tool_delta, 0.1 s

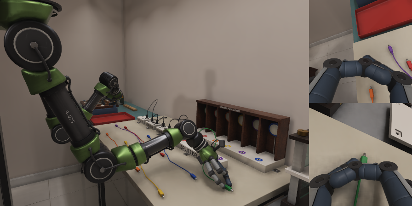R 254 413 657, 41 57 -71, -62 -39 -67, 0, tips 0 -11 146, 12 -22 97, -12 24 146. L -287 243 1249, -48 58 66, 87 40 29, 0, tips 0 11 145, 12 21 98, -12 -25 147. Base. Camera 419, 0 19 98, 100 0 0

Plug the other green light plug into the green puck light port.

R497498503500500500500i500500500m500500500 L500500500t500500501i500500500m500500500 B500500500
